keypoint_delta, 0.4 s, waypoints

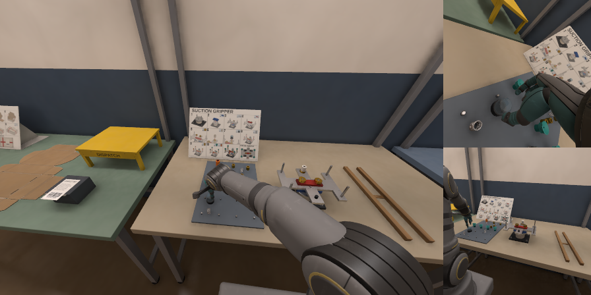R -47 502 402, 0 100 0, -31 0 95, 30, tips 13 10 104, 13 68 105, 6 37 63. Base. Camera 562, 0 57 82, 100 0 0

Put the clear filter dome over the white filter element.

R500512500497499503499500494t500502500i500499500m500500500 B500500500
